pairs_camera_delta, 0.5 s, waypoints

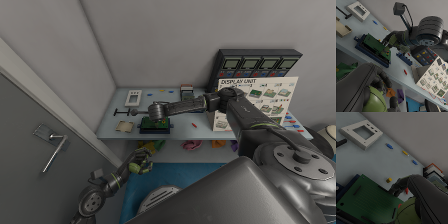R -62 48 676, -1 65 76, 1 -76 65, 64, tips 15 5 125, 23 82 126, 6 85 126, -10 43 56, -22 41 51. L -60 193 466, 97 1 24, 20 56 -80, 10, tips 17 -29 106, 18 -65 108, 6 -43 74, -10 -40 66, -21 -39 60. Base. Head -25 49. Camera 596, 0 -65 -76

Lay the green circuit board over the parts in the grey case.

R: position x=+1 y=+5 z=+0 rotation rx=+2.7 ry=+1.4 rz=-1.8 grip=-15 thumb thumb_x=+1 thumb_y=+8 thumb_z=+0 index index_x=+0 index_y=-4 index_z=+0 middle middle_x=+0 middle_y=-2 middle_z=+0 ring ring_x=+0 ring_y=-1 ring_z=+0 little little_x=+0 little_y=+0 little_z=+0 | L: position x=+0 y=+0 z=+0 rotation rx=+0.1 ry=+0.0 rz=+0.1 grip=+1 thumb thumb_x=+0 thumb_y=+0 thumb_z=+0 index index_x=+0 index_y=+0 index_z=+0 middle middle_x=+0 middle_y=+0 middle_z=+0 ring ring_x=+0 ring_y=+0 ring_z=+0 little little_x=+0 little_y=+0 little_z=+0 | base forward=+0 left=+0 turn_left=+0.0 | head pan=+0.1 tilt=+0.0
